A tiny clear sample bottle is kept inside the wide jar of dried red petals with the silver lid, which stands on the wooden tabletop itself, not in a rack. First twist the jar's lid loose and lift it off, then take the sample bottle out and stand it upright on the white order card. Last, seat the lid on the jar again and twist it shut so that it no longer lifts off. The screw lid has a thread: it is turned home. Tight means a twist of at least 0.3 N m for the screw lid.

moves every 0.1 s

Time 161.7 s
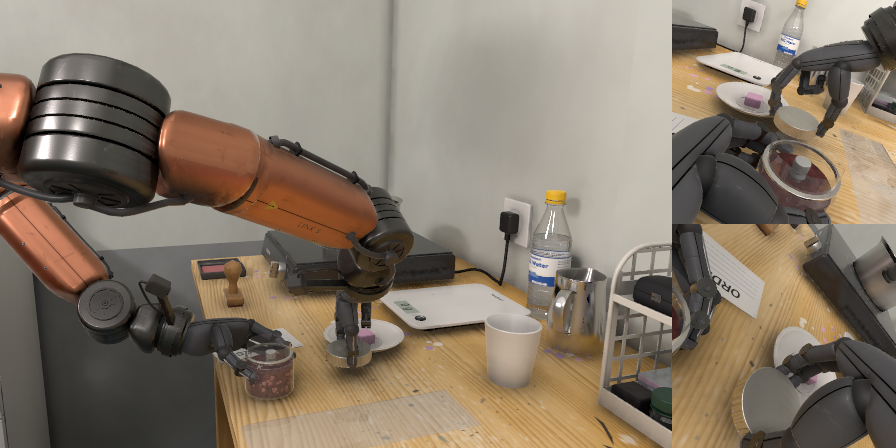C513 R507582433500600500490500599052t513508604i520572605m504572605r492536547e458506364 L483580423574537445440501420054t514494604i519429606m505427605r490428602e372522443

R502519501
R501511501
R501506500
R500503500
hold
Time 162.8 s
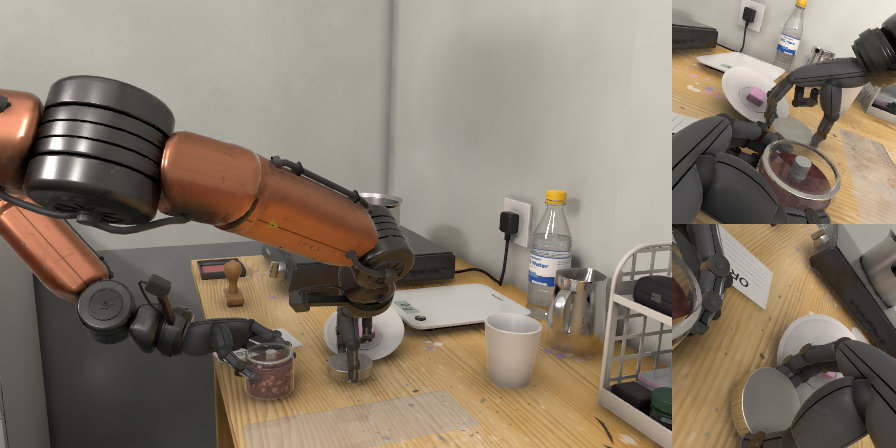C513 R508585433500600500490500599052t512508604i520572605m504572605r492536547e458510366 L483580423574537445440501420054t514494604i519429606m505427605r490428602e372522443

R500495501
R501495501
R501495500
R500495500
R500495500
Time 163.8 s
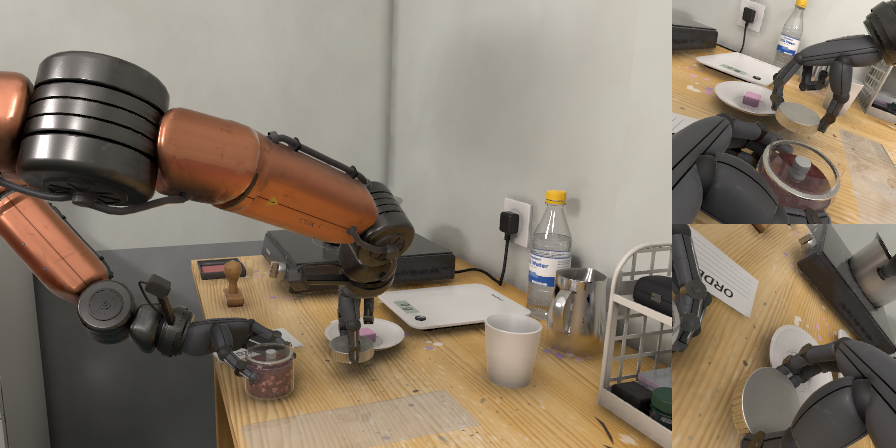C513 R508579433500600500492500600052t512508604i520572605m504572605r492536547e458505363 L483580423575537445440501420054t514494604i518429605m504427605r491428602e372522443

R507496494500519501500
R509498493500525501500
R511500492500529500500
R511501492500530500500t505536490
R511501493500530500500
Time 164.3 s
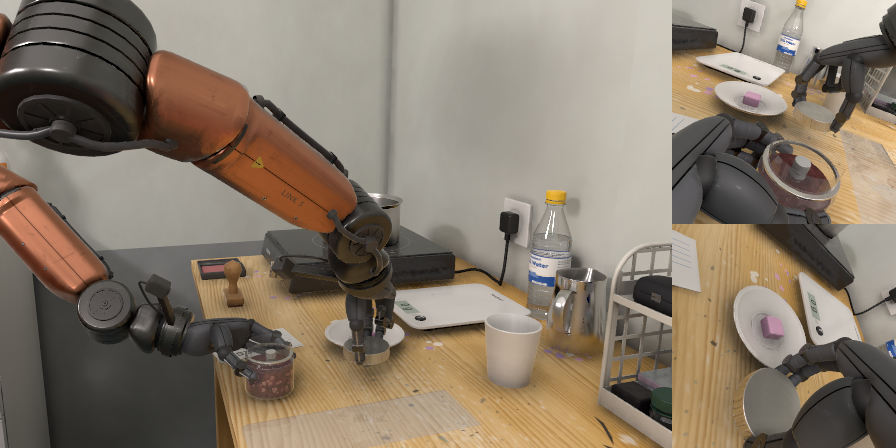C513 R513578429500600500540500592052t510508604i520572605m505572605r492536547e457493361 L483580423575537445440501420054t514494604i518429605m504427605r491428602e372522443

R511501493500529500500
R510501493500528500500
R509503494501523500500
R507507495500517500500t505537490
R504512496500510500500
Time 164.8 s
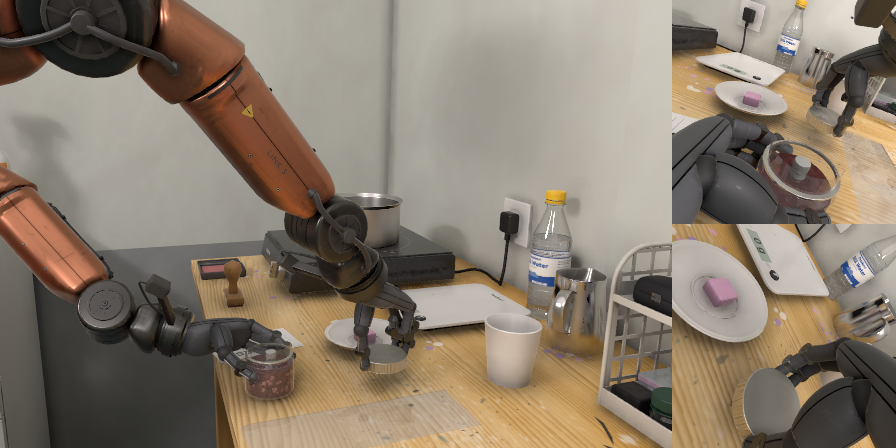C513 R518580425500600500577500564052t511508604i520572605m505572605r492536547e455481376 L483580423575537445440501420054t514494604i518429605m504427605r491428602e372522443

R502514499500504500500
R501514499
R500512501
R500508500t505537490
R500504500
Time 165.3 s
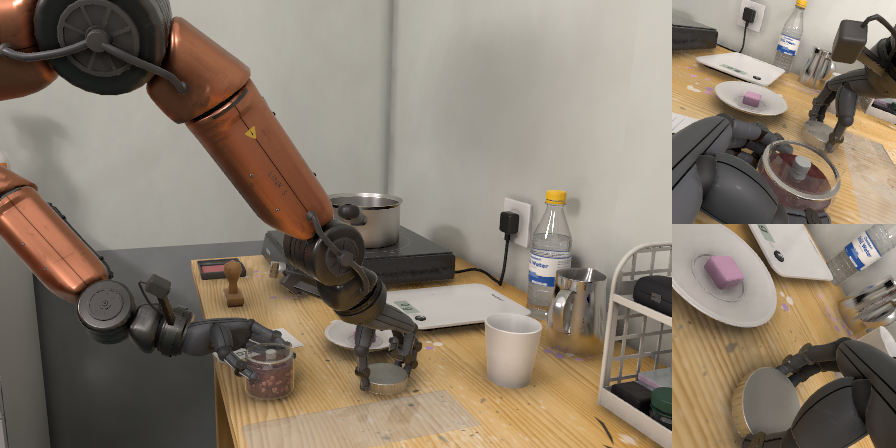C513 R518586425500600500579500561052t512508604i520572605m505572605r492536547e456485379 L483580423575537445440501420054t514494604i518429605m504427605r491428602e372522443

hold
hold
Rt503528495i498485499m500487498 L500501499
R500501500t501510500i499495500m500495500 L500498499
Rt500499500i500501500m500501500 L500495497506500500500
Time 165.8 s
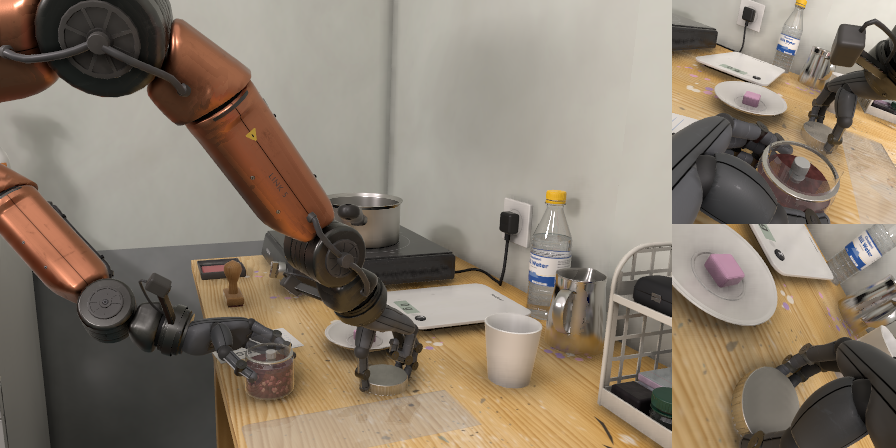C513 R518587425500600500579500562053t513507604i520572605m505572606r492536547e456485379 L483580423574537444440500420054t513494604i518429605m504427605r491428602e372521443

Rt500497500i500503500m500503500 L500493495513500499500
Rt500496500i500505500m500505500 L500492494517500498500i499519497r500506500
R500499500t500489499i500510500m500511499r500499504 L499493494518500498500
R500495500t500492500i500508500m500508500 L499494493518500498500
R499490500t500496500i500502500m500502500r500499504 L499495492518500498500
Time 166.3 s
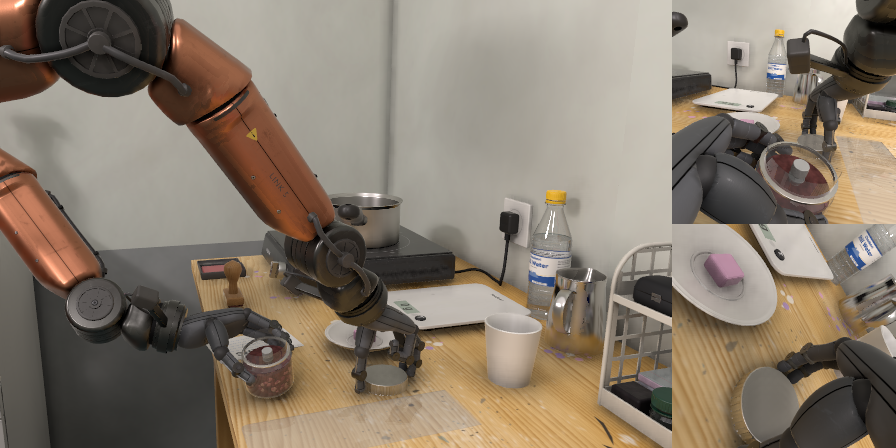C513 R519586425500600500579500562072t513497604i520582605m505582605r492535549e456484379 L483577420575550457440525424054t511494604i517429605m503427605r490428602e376515438

R496481499t500501500m500498500r500499505 L499497493515500499500
R493473498t500508500i500494500m500494500r500499505 L499498495510500499500t503463491r500506500
R488466497500496500500t500513500i500488500m500488500 L500498498505500499500
R482464496500490500500t500513500i500488500m500488500 L500499500501500500500
R478468494500484500500t500502500i500498500m500495500 L500500503494500501500
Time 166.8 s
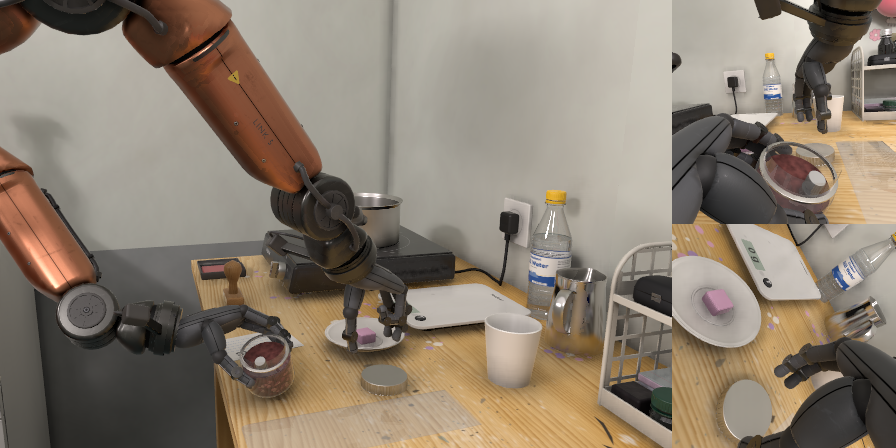C513 R513571424500600500575500567051t513507604i520571605m505571605r492534555e452472373 L483576418576555466441538429054t512494604i517429605m503427605r490428602e377513435

R476474493500480500500t500511500i499496500m500496499 L500501505487500501500
R474484493500479500500t500504500i500496500m500496500 L500502507483500501500
R472492493500478500500t500512499i499493499m500494499r500500499 L500504508482500502500
R470497493500478500500t499500500i500497500m500498500r500500501 L500505507482500502500
R470499492500478500500t500498500 L501505507482500502500
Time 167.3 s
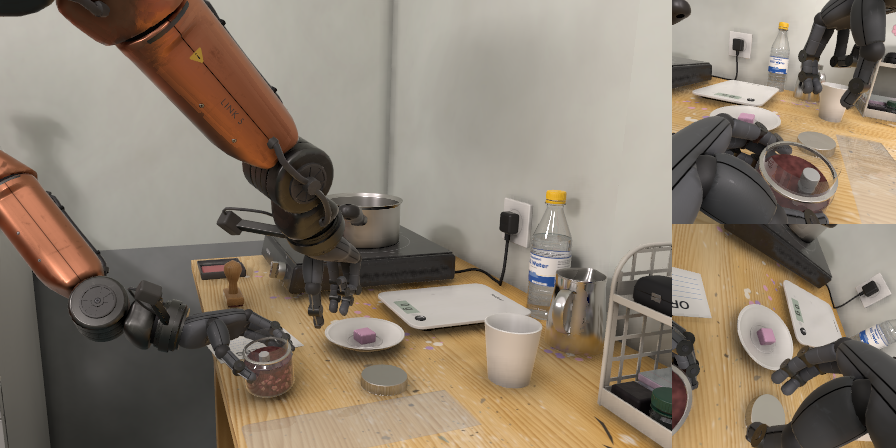C513 R499564420500600500543500590035t513517604i520565605m505565605r492534555e450472351 L483578421575545451440514421054t512494604i517428605m503427605r490428602e374517441

R470500492500478500500r500500501 L501504506485500501500
R471501492500479500500t500498500 L500505504489500501500
R475502494500479500500 L499505502
R479503495500479501500 L499504500
R487505497500483501500 L498505500500500500500
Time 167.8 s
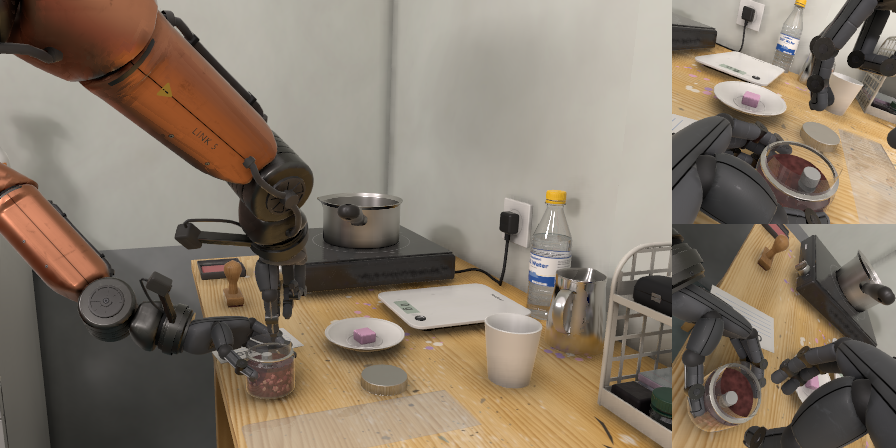C513 R484564417500600500503500600040t513513604i520565605m505566605r492534556e448480338 L483580423574537444440500420054t513494604i517428605m503427605r490428602e372521443

R494505499500488500500 L498506500
R498503500500493500500
hold
hold
hold
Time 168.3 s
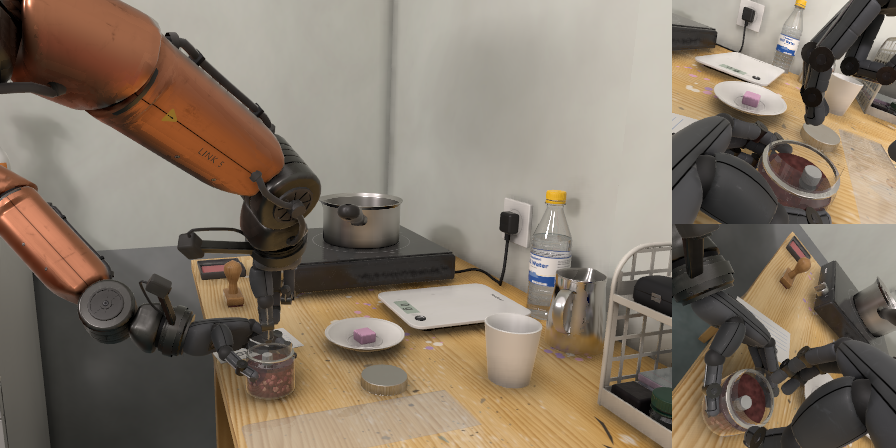C513 R483566416500600500491500600040t513513604i520565605m505566605r492534556e449484337 L483580423574537444440501420054t515494604i518428605m504427605r490428602e372522443

R500503500502502500500t500503500i500498500m500499500
R500506500505504500500t500507500i500496500m500497500r500500498
R499511499509506501500t500502500i500499500m500499500r500500499 Lt499464491
R498514499511508501500t500506499i500496499m500497499r500500498
R499514499511508500500t500499500i500499500m500499500r500500501
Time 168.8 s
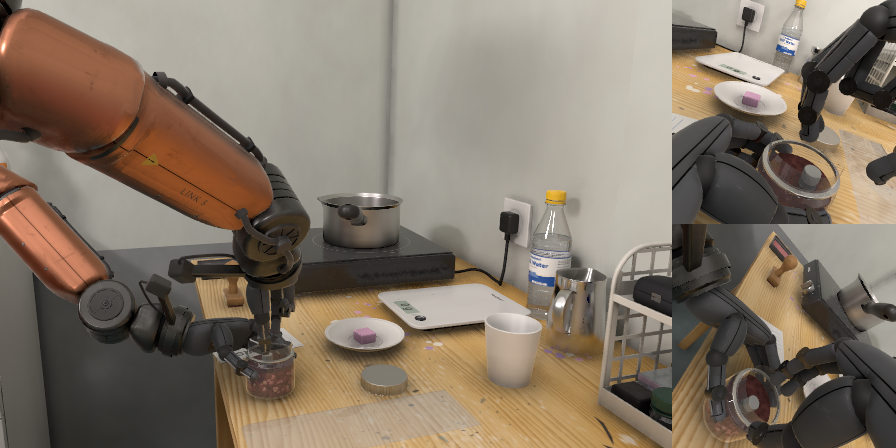C513 R482570416500599512500488599033t513517604i520563605m505564605r492534555e447491331 L483580423574537444440501420054t515494604i518428605m504427605r490428602e372522443

R499513500509506500500m500501500
R499512500m500499501
R500510500501501500500 Lt498464491
R500509500
R500509500
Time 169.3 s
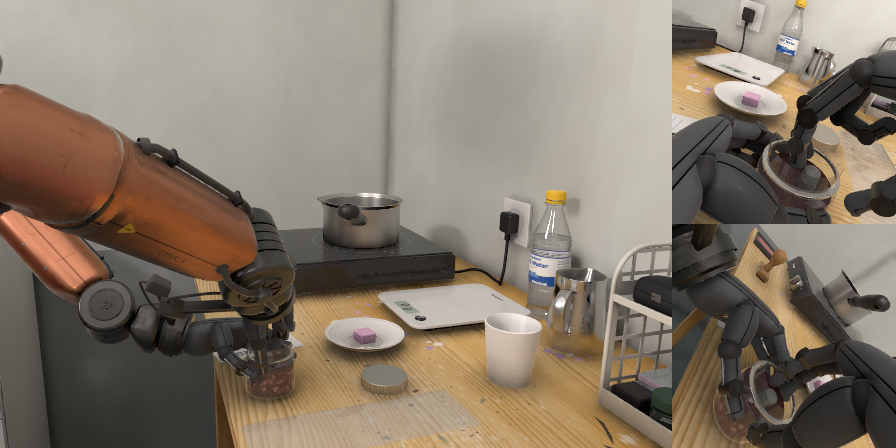C513 R482576417501598520506480598033t513517604i520562605m505562605r492534556e446499327 L483580423574537444440501420054t514494604i518428605m504427605r490428602e372522443

R500507500
R501503500t500505500i500494500m500495500
R501501500
R500500500500499500500i500494500m500495500
R500500499t500504500i500494500m500495500
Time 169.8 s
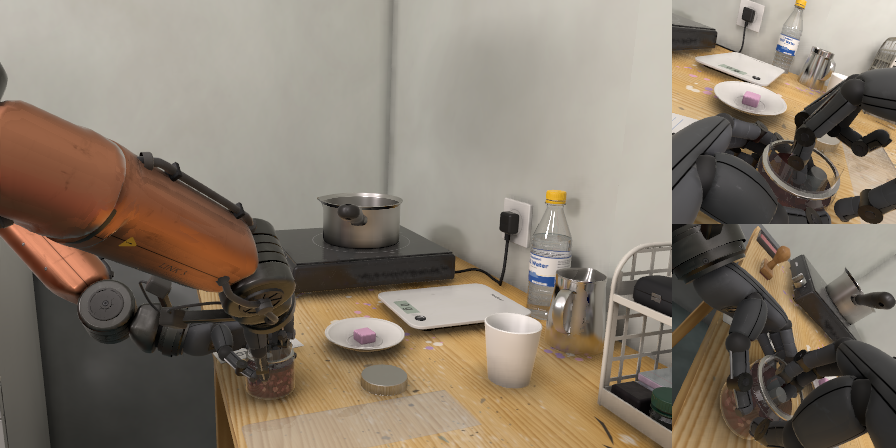C513 R482578416501598520505480598023t513521604i520557606m505558605r492534556e446501328 L483580423574537444440501420054t514494604i518428605m504427605r490428602e372522443

R501500499500501500500t500504500i500494500m500495500 Lt497464491m501513498
R501500500500501500500t500504500i500494500m500495500
R500500500t500504500i500499500m500495500
Rt500502500i500500499m500495500
Ri499496499m500499500
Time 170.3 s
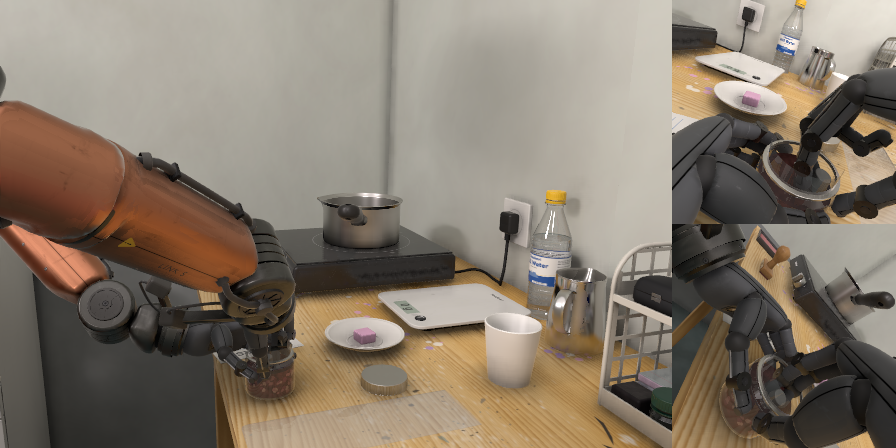C513 R482578416501598520505480598015t513525605i520553606m505552606r492534556e446501327 L483580423574537444440501420054t514494604i518428605m505427605r490428602e372522443

Rt500505498i499492498m500498498r500500498
Rt500506498m500498498
Rt500507498m500496498r500500497
hold
Rt501506499r500500498
Rm500497499r500500498
Rr500500498
Rr500500498
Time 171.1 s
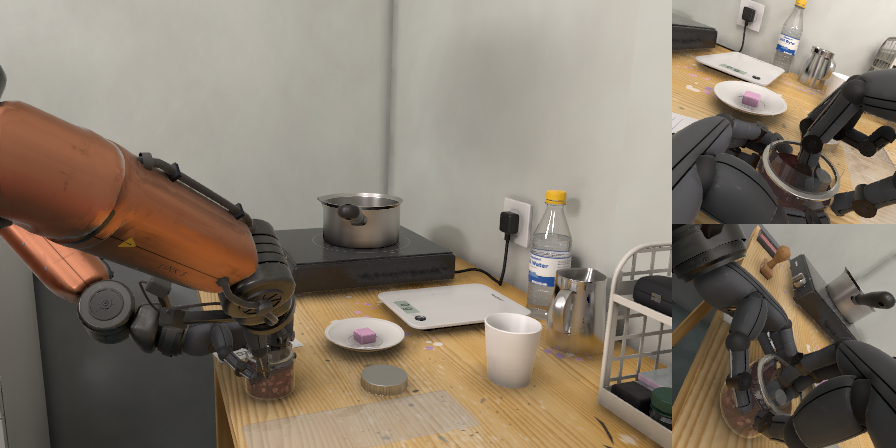C513 R482578416501598520505480598013t513525604i521551606m505551605r492534551e446501327 L483580423574537444440501420054t513494604i518428605m505427605r490428602e372522443

Rr500501498
hold
R500498500
R500496500
R501493500
R501491500
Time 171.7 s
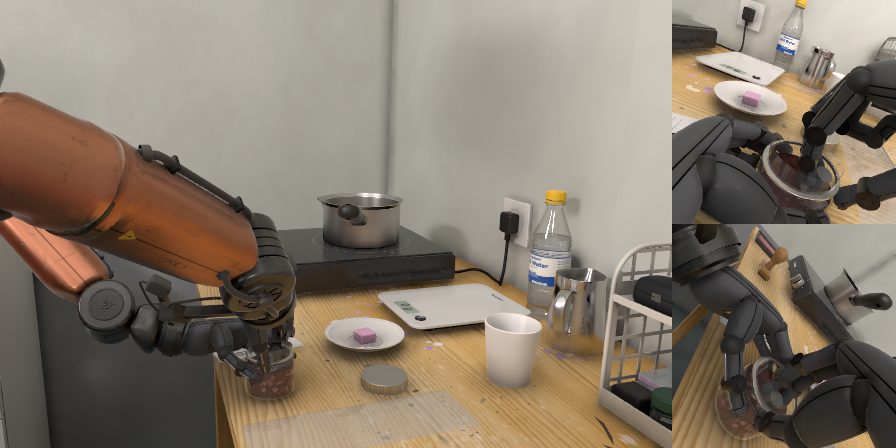C513 R482577416501598520506480598013t513526604i521551606m505551605r492535549e446500327 L483580423574537444440501420054t513494604i518428605m505427605r490428602e372522443

R500491501
R500492501
R500492501
R500491501
R500492502
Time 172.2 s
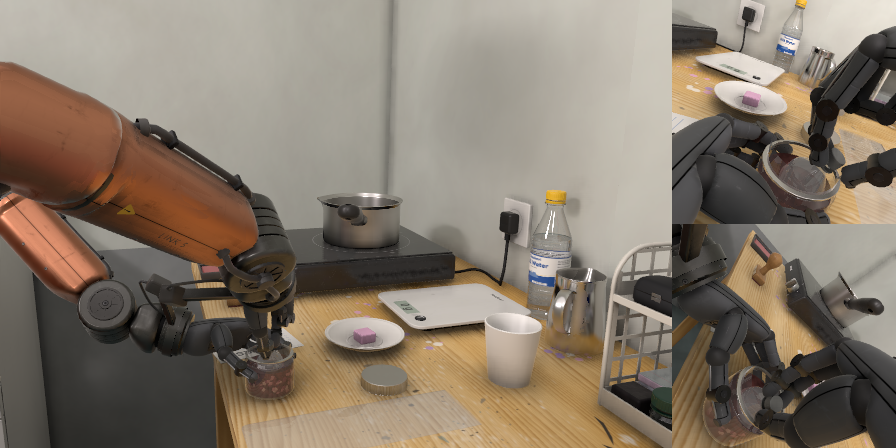C513 R482572417501598520506480598009t513527604i520549605m505550605r492535549e446496327 L483580423574537444440501420054t513494604i518428605m505427605r490428602e372522443

R500492503
R500492505t501505499i500498500m500498500
R501492506t500504499m500498499
R501489506499500500500m500497499
R501486506496500501500
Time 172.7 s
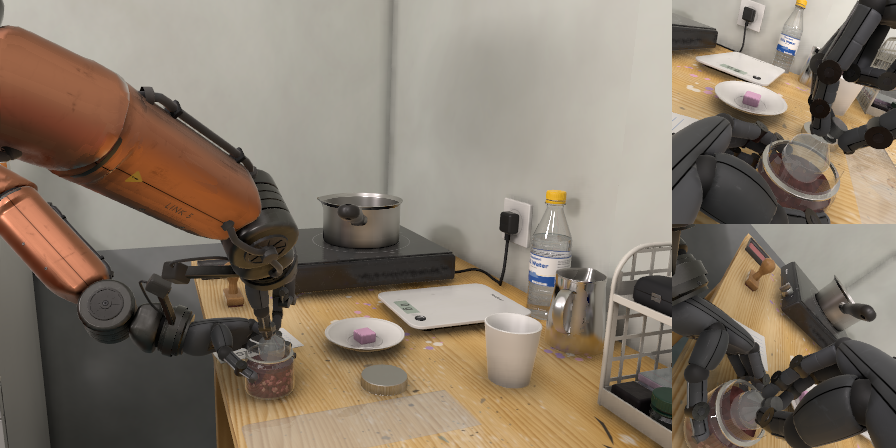C513 R482567419501598519506481598006t513529604i520547605m505549605r492535549e446492329 L483580423574537444440501420054t513494604i518428605m505427605r490428602e372522443

R500481507491500501500i499498499
R500477507487500501500t500504499i499497499m500497499
R500478506488500500500
R500485503491500500500 Lt499463492i499519498m499512499
R501493501
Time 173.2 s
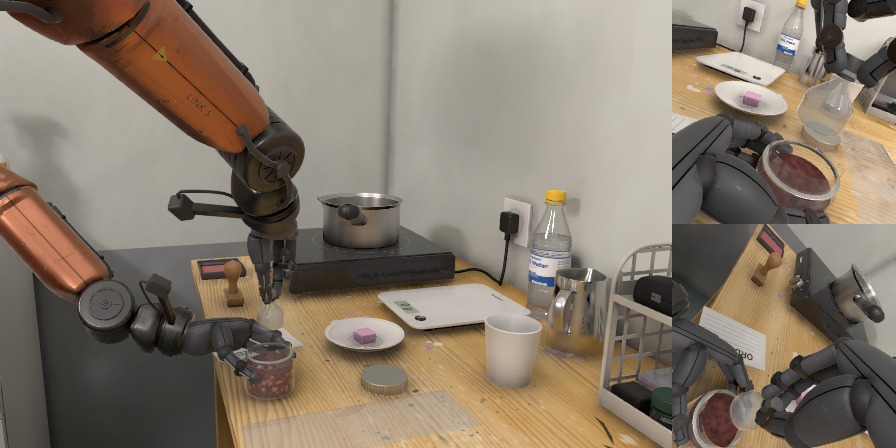C513 R482557421500600500506500600006t513529604i520547605m505549605r492535549e447474341 L483580423574537444440501420054t513494604i518428605m504427605r490428602e372522443

hold
hold
hold
R499497505499504500500
R497494512499509500500
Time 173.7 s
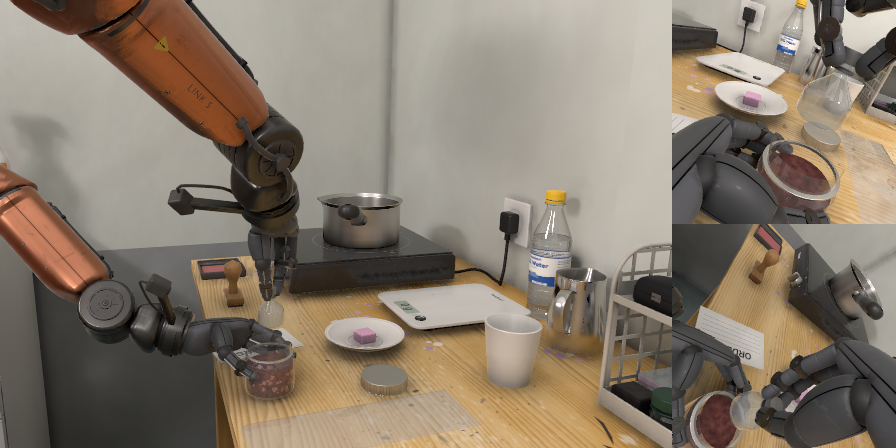C513 R482556423500600499510501599006t513529604i520547605m505549605r492535549e447472343 L483580423574537444440501420054t513494604i518428605m504427605r490428602e372522443

R495492522500513500500
R494492529500516500500
R493495532500516500500
R493498534500515500500
R494501532500514500500
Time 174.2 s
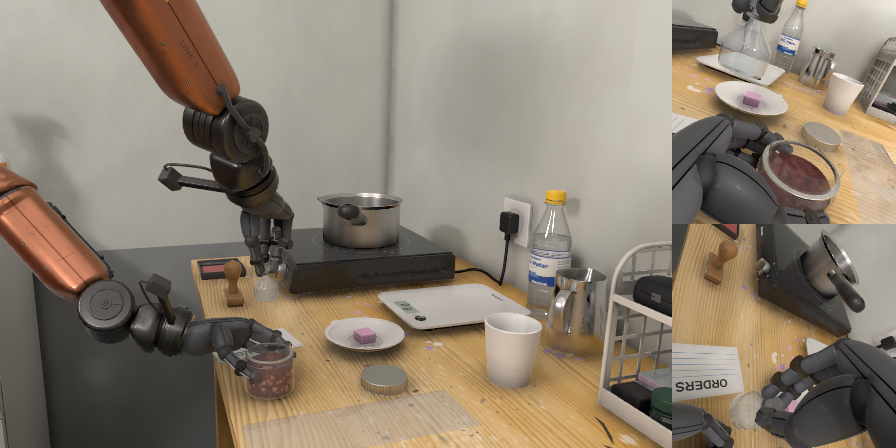C513 R479554439500600499537501593006t513529604i520547605m505549605r492535549e444457364 L483580423574537444440501420054t513494604i518428605m504427605r490428602e372522443

R494503528500513500500
R494505525500513500500
R495509524500513500500
R496518523500515500500
R496526520500518500500t499504499i500499500m500497499
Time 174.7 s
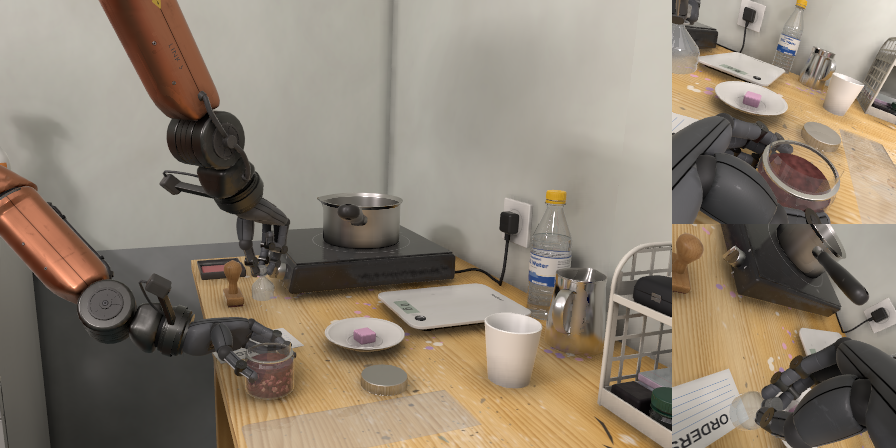C513 R476560452499600500561501579006t513529604i520547605m505549605r492535549e436451393 L483580423574537444440501420054t513494604i518428605m504427605r490428602e372522443

R497530515499519500500
R499529510499517499500
R500526505500513499500
R500521502500509499500
R500515500
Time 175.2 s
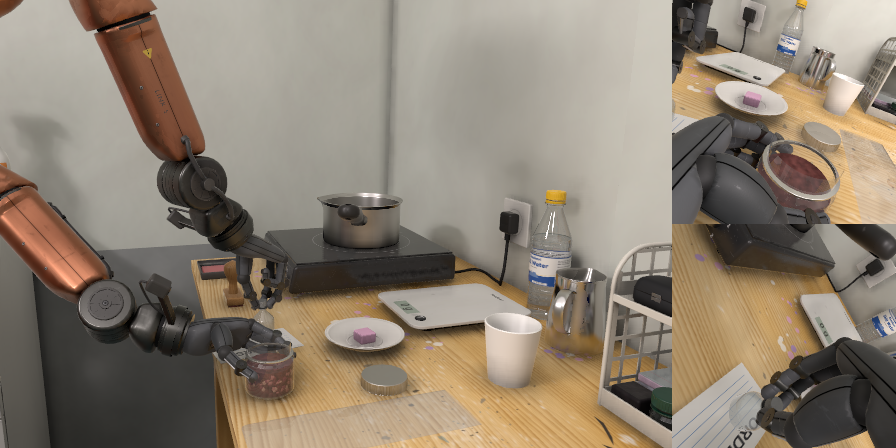C513 R475573456500600500578500562006t512529604i520547605m505549605r492535549e429459416 L483580423574537444440501420054t513494604i518428605m504427605r490428602e372522443

R500508500500501500500
R500504500
hold
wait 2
R500500500
R500503500
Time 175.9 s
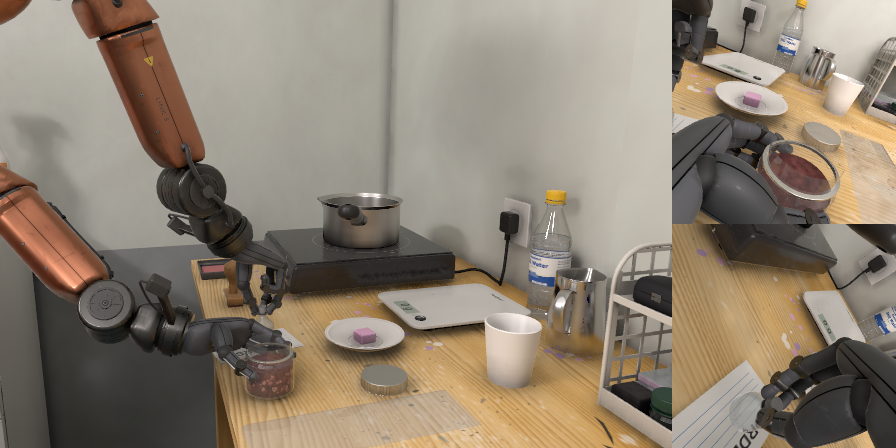C513 R475575456500600500579500561006t512529604i520547605m505549605r492535549e429461418 L483580423574537444440501420054t513494604i518428605m504427605r490428602e372522443

R500505500
R500506500
R501506500
R501506500
R500506500
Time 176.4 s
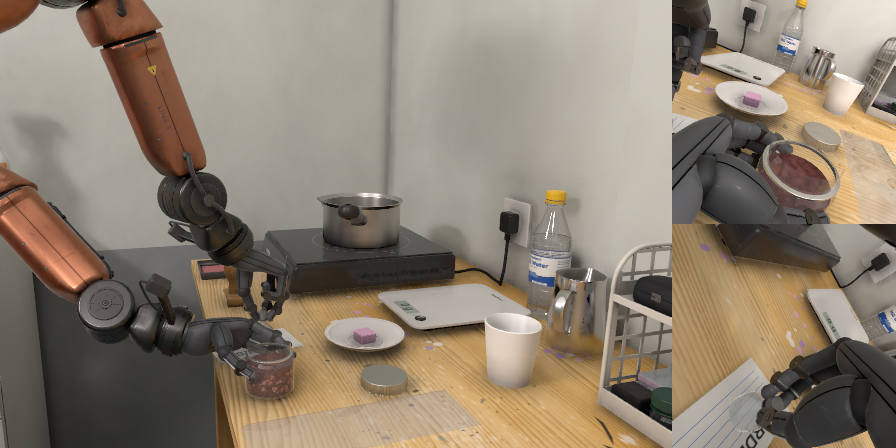C513 R475578456500600500579500561006t512529604i520547605m505549605r492535549e430463419 L483580423574537444440501420054t513494604i518428605m504427605r490428602e372522443

R500499500 L500500500500500500500
Rt500504499i499497499m500496498
hold
hold
Ri500499500
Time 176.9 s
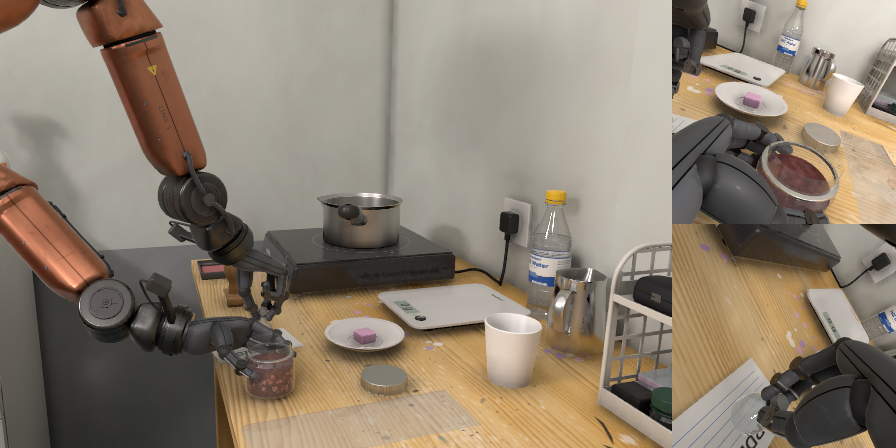C513 R475578456500600500579500561003t512531604i520545605m505547604r492535549e430463419 L483580423575537444440501420054t513494604i518428605m504427605r490428602e372522443

hold
R500500499
Rt500501500m500499500
Rt500499500i500501500m500501500
Rt500496500i500503500m500503500
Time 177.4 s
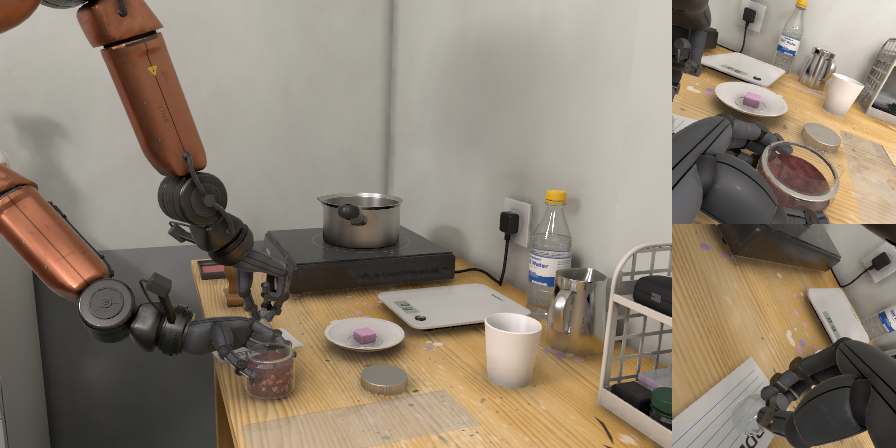C513 R475578456500600500579500561004t512530604i520546605m505548605r492535549e430463418 L483580423575537444440501420054t513494604i518428605m504427605r490428602e372522443

Rt500495500i500505500m500505500
Rt500489500i500512500m500511500r500499503
Rt500492501m500509501r500499504
Rt500495501r500499505
Lt501463492m500512498r500506499
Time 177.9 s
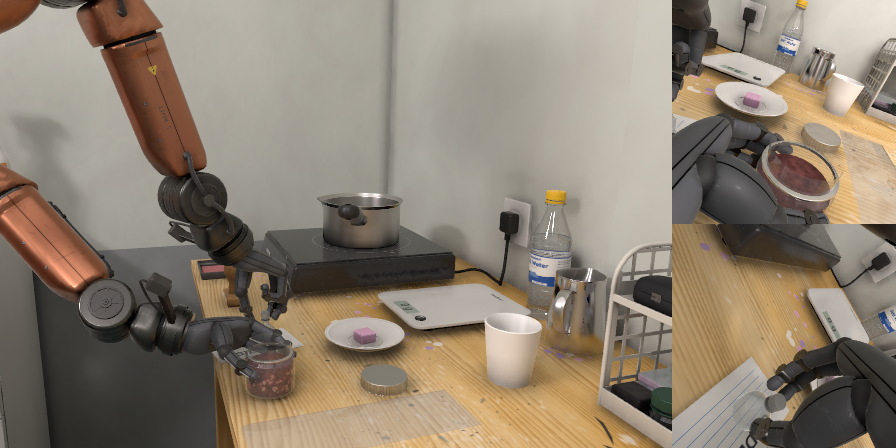C513 R476578456500600500579500561026t512520604i520558605m505558605r492534553e430463418 L483580423575537444440501420054t513494604i518428605m504427605r490428602e372522443

Rr500500502
R499499500t500496500i500505500m500504500
R499496500t500493500i500507500m500507500r500500501
R500492500t500496500i500504500m500504500
R500486500t501486500i500514500m500514500
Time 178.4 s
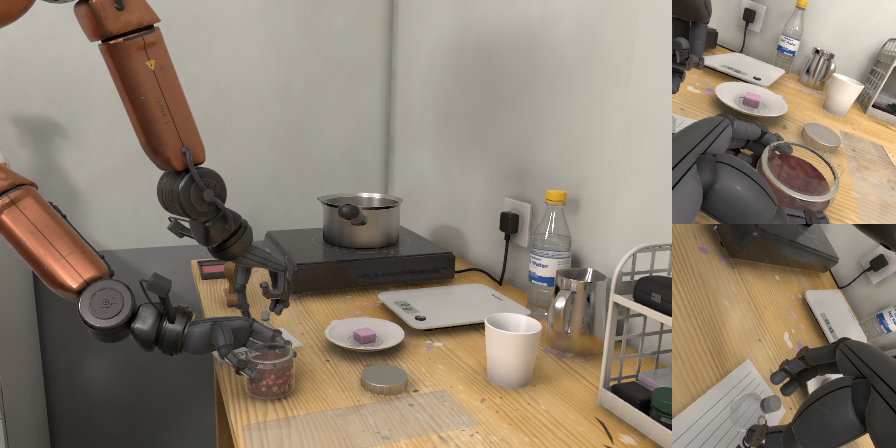C513 R475576456500600500579500561037t512515605i520564605m505564605r492534555e429462418 L483580423575537444440501420054t513494604i518429605m503427605r490428602e372522443

R500483500t501484500i500516500m500516500
R500489500
hold
R500500500
hold
R500499500t500498500i500502500m500502500
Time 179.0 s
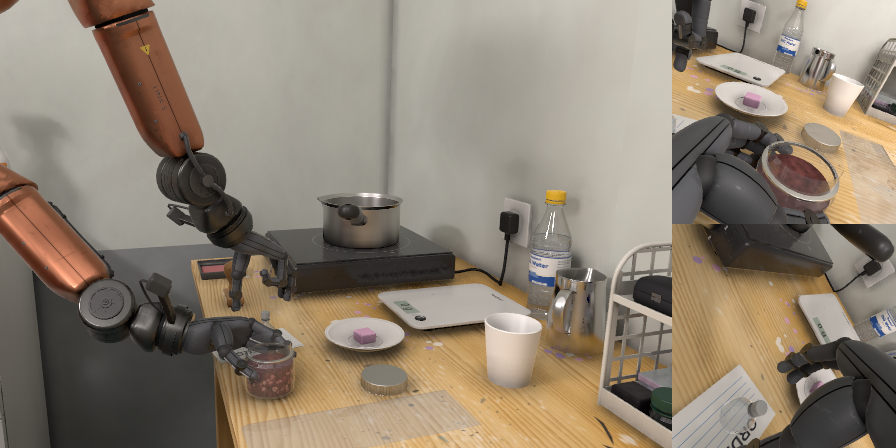C513 R475572456500600500579500561068t513499605i520580605m505580605r492534555e428458416 L483580423575537444440501420054t513494604i518429605m503427605r490428602e372522443

R503494499
R508488497
R516483492
R524481488
R532487482
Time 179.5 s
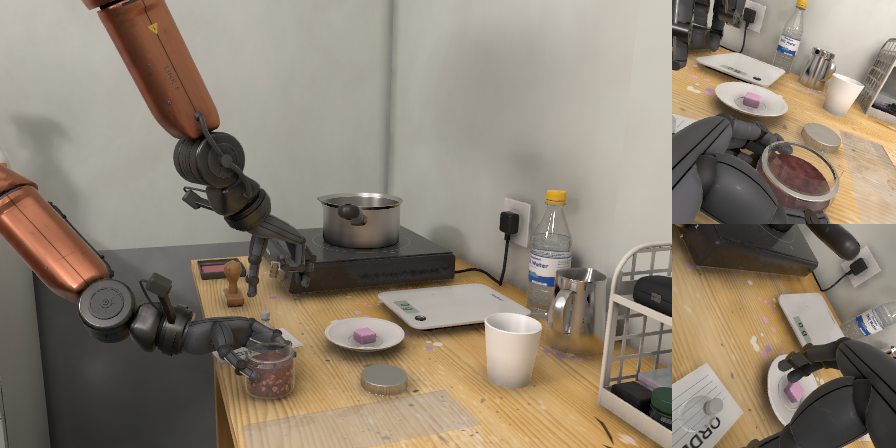C513 R484565452500600500579500561072t513497605i520582605m505581605r492534555e430455410 L483580423575537444440501420054t513494604i518429605m503427605r490428602e372522443

R538495477
R541500474
R541502473
R538505474
R535508475
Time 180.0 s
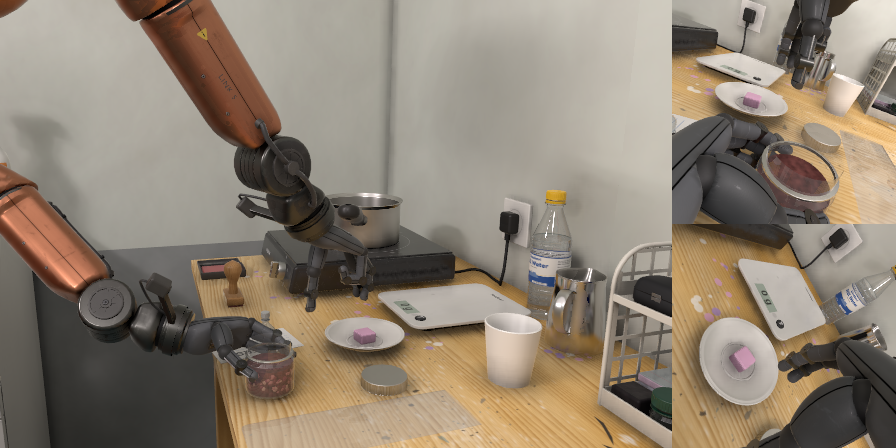C513 R505566438500600500579500561072t513497605i520582605m505581605r492534555e444461393 L483580423575537445440501420054t513494604i518429605m503427605r490428602e372522443

R529512476
R524515477
R521515480
R519514482
R513511486
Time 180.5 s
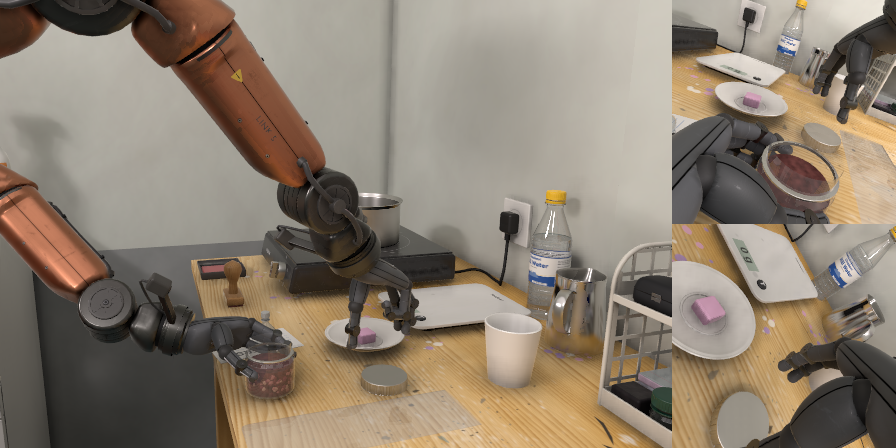C513 R517573426500600500579500561072t513497605i520582605m505581605r492534555e452473380 L483580423575537445440501420054t513494604i518429605m503427605r490428602e372522443

R508507491
R504503496
R501501499
hold
hold
R500505500t500502500i500499500m500499500
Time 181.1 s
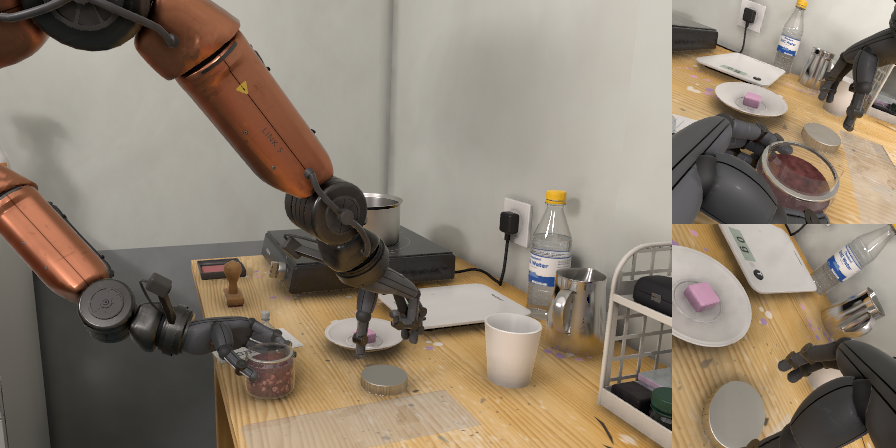C513 R519575425500600500579500561072t513497605i520582605m505581605r492534555e454476377 L483580423575537445440501420054t513494604i518429605m503427605r490428602e372522443

R500511501t500511501i499494501m500494500r500500499
R500516501t500504500i500498500m500498500r499500500
R500519501t500512501i500493501m500493500r500500498
R500519500t500495499i500502499m500502500r500500501
R500515500
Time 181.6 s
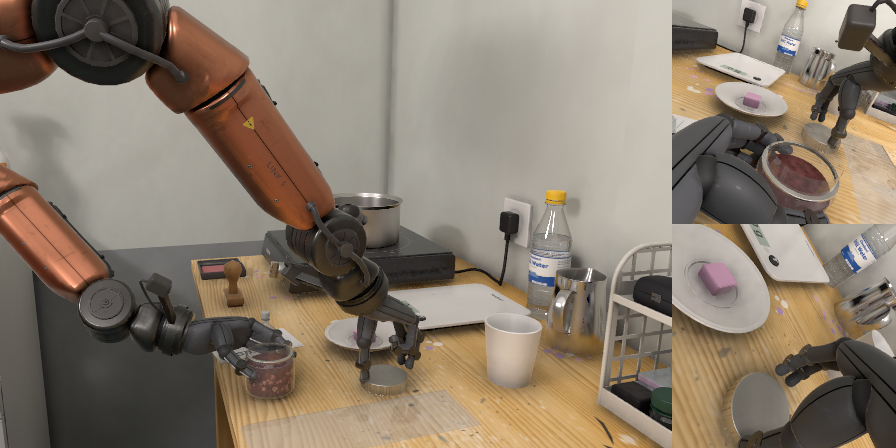C513 R519583425499600500579500561057t513507606i520576606m505576605r491534554e456483379 L483580423575537445440501420054t513494604i518429605m503427605r490428602e372522443

R500510500
R500506500t500501499i500496500m500495500
R500502499t500504500i500494500m500495500
Rt500505500
Rt500505500i500495500m500495500
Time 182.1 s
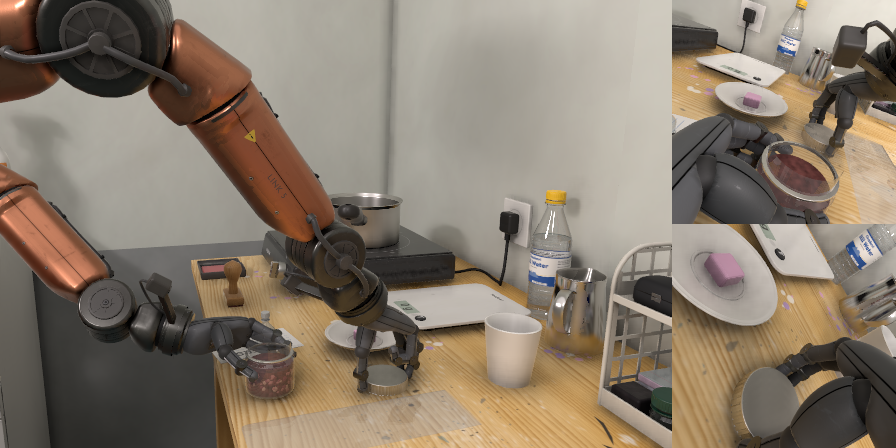C513 R519587425500600500579500561058t513504605i520574605m505574605r492534556e456485379 L483580423575537445440501420054t513494604i518429605m503427605r490428602e372522443

Rt500505500i500494500m500495500
Rt499500500i500499500m500495500
Rt500507500i500497500m500497499r500500499
Rt501522498i499491500m500492498r500500498
Rt502536494i499484499m500486497
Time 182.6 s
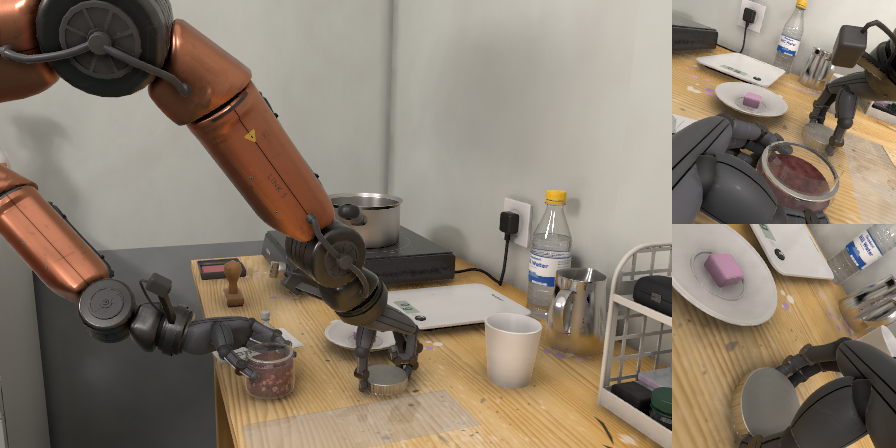C513 R519587425500600500579500561053t513506605i520572605m505572605r492534555e456485379 L483580423575537445440501420054t513494604i518429605m503427605r490428602e372522443

Rt503537491i499482498m500483496r500500497
Rt503537491i499480497m500481496
Rr500500498
R500496500r500500498
R499491500r500500498 L500502500
R496483500 L500503500
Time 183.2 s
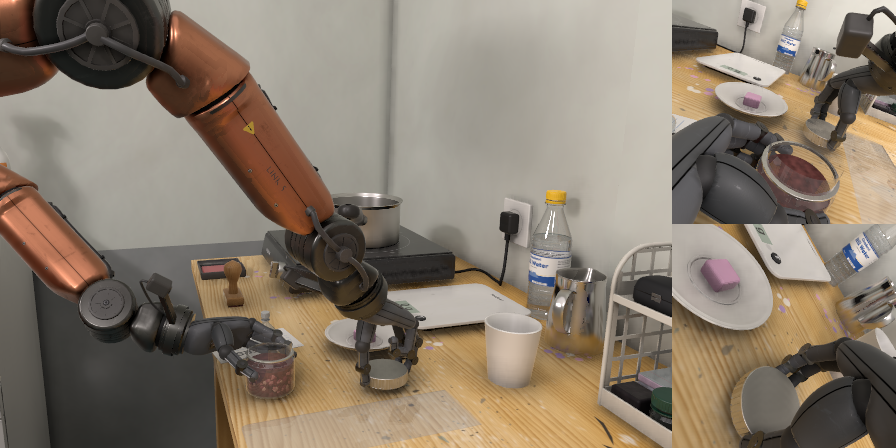C513 R518584425500600500579500561052t513507605i521572605m506571605r492534551e456483379 L483580423575537445440501420054t513494604i518429605m503427605r490429602e372522443

R493477500499499500500r500500498 L499503499
R489470499499493500500 L499503499
R484468499500486500500
R479470497500478500500r500501498
R476475497500471501500
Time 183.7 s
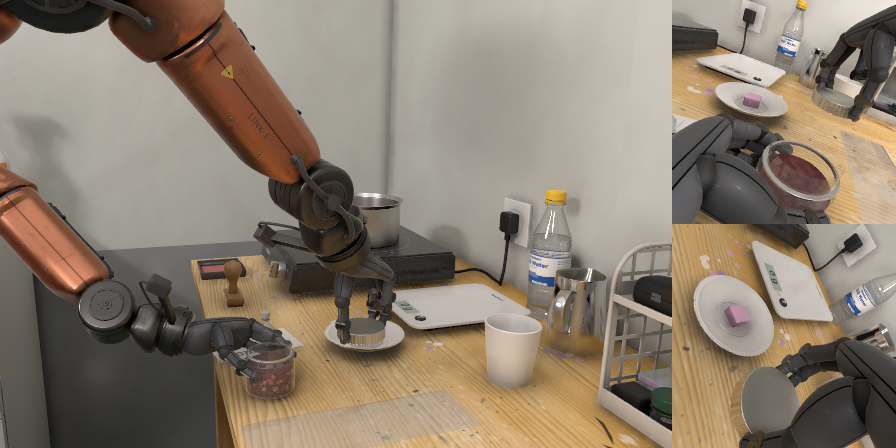C513 R509568424500600499561501580052t513507605i521572605m506571605r492534548e453473368 L483580423575537445440501420054t513494604i518429605m503427605r490429602e372522443

R473483497500467500500
R470491496500467500500
R467496496500467500500t504536490i497480497r500501499
R467499496500467501500
R467501497500468501500
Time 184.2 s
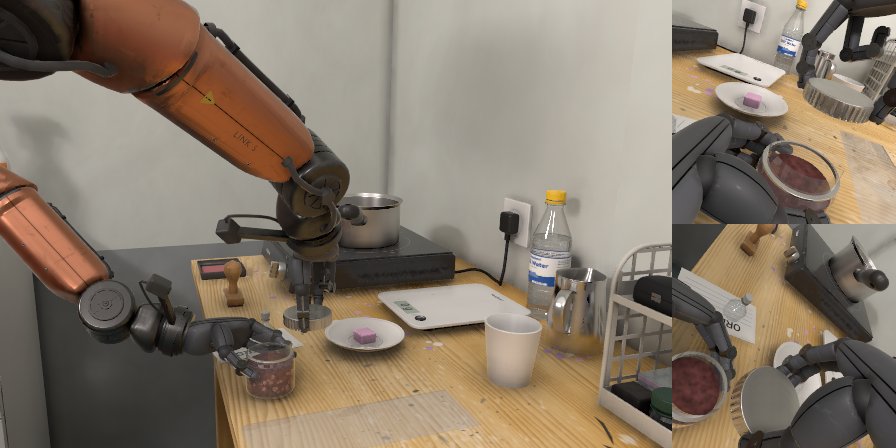C513 R492565423500600499502501600052t514507605i520572605m505571605r492536547e452482347 L483580423575537445440501420054t513494604i518429605m503427605r490429602e372522443

R468502497500468500500
R475503498500467500500
R482504498500468501500
R490505499500475501500
R496504500500482500500
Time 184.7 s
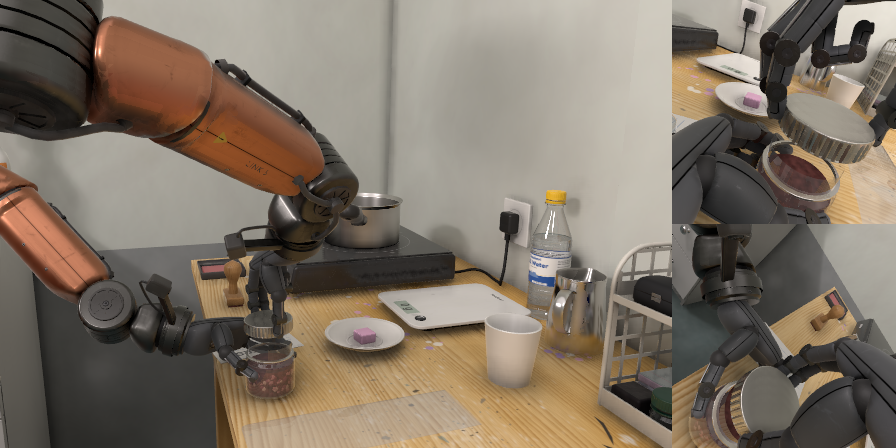C513 R482566422500600500453501588052t514507604i520572605m505571605r492536547e454491346 L483580423575537445440501420054t513494604i518429605m503427605r490429602e372522443

R499502501500490500500
hold
hold
hold
R501502500t501536491m500482496
R501505501
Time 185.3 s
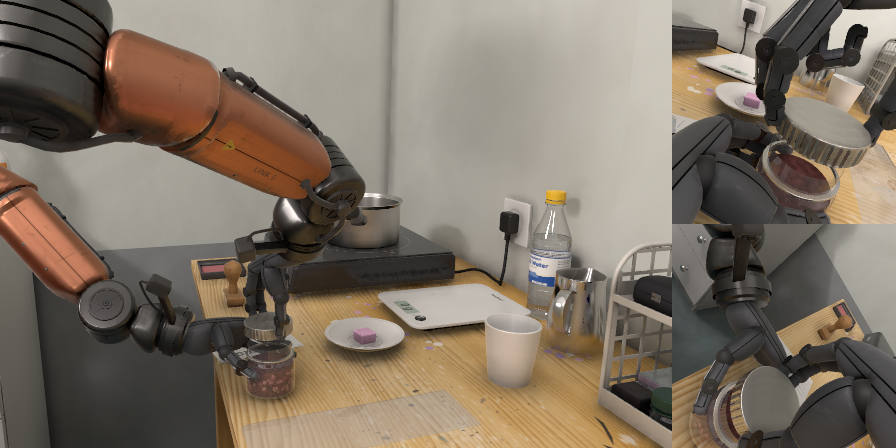C513 R482567422500600500446501584052t514507604i520572605m505571605r492536547e455493348 L483580423575537445440501420054t513494604i518429605m503427605r490429602e372522443

R502507502
R502509502
R501509501
R501507500
R501505500
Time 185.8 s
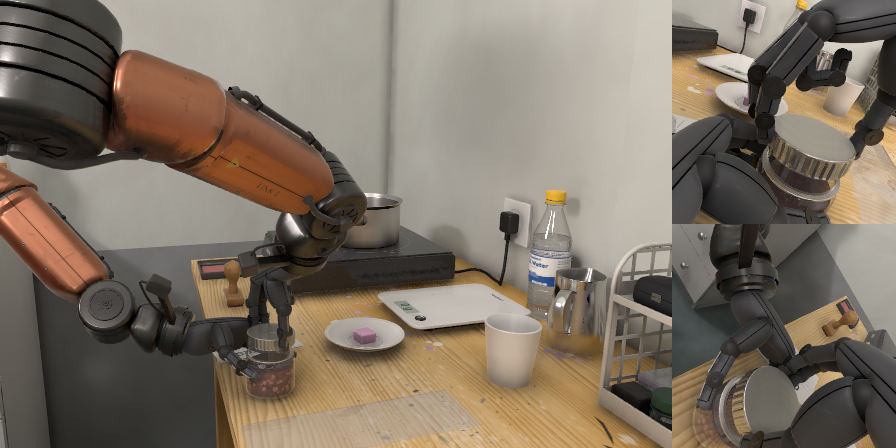C513 R483571422500600500446501584052t513507604i520572605m505571605r492536547e455496349 L483580423575537445440501420054t513494604i518429605m503427605r490429602e372522443

R500505499
hold
hold
R500501500
R500498500
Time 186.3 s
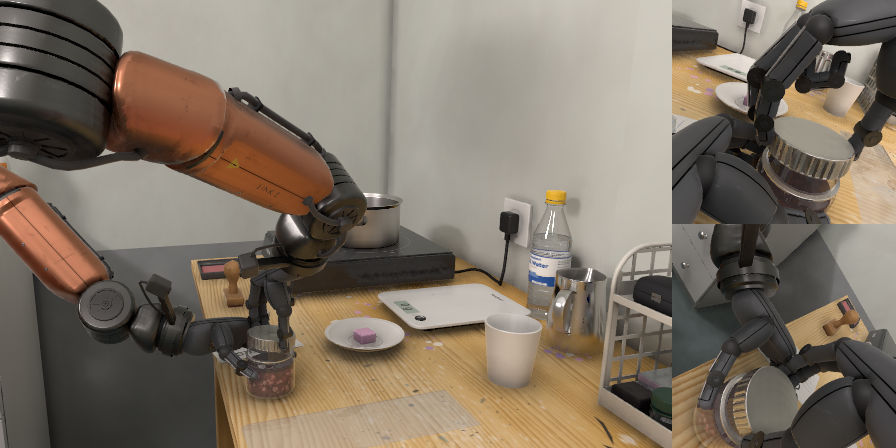C513 R483571422501600499446501584052t513507604i520572605m505571606r492536547e455496349 L483580423575537445440501420054t513494604i518429605m503427605r490429602e372522443

R500493500
R500490500
R500491500
R500493499
hold
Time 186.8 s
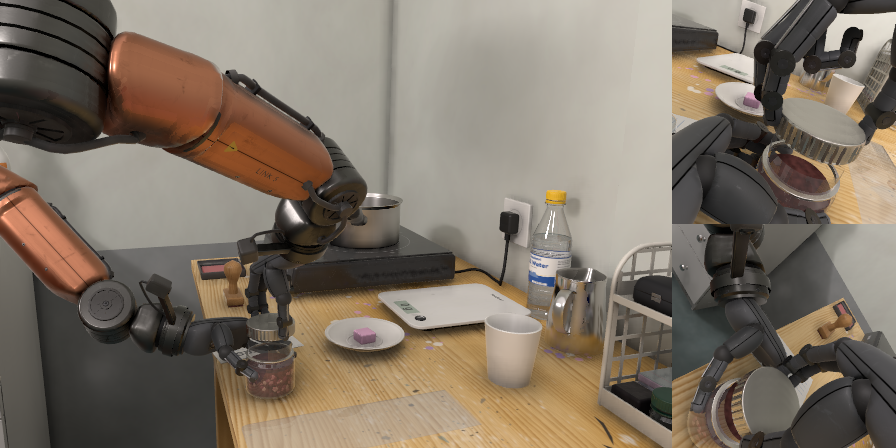C513 R483568422501600500446501584052t513507604i520572605m505571605r492536547e455493349 L483580423575537445440501420054t513494604i518429605m503427605r490429602e372522443

hold
hold
R500502501500500501500
R500504501
R499506500
R499508500501499500500
